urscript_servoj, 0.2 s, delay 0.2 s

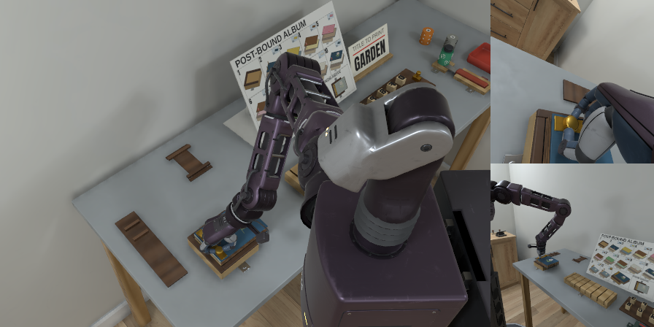R joints 25 80 -95 120 -28 -36 103, 269 -288 858, 0 0 -100, 98 20 0, 7, tips 14 25 90, 15 52 91, 6 38 53, -9 35 47, -18 35 43. Torso joints 804. Base. Camera 214 313 1895, -1 -64 -77, -100 2 0
servoj([0.4405, 1.4039, -1.6529, 2.0963, -0.4830, -0.6281, 1.7949])
rq_move(232)
set_thumb([0.014, 0.025, 0.090])
set_index([0.015, 0.052, 0.091])
set_middle([0.006, 0.038, 0.053])
set_ring([-0.009, 0.035, 0.047])
set_little([-0.018, 0.035, 0.043])
set_torso([0.804])
set_base([0.000, 0.000, 0.0000])

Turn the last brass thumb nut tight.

servoj([0.3612, 1.2883, -1.5826, 2.1989, -0.2846, -1.1505, 2.0377])
rq_move(255)
set_thumb([0.014, 0.026, 0.090])
set_index([0.015, 0.051, 0.091])
set_middle([0.006, 0.037, 0.053])
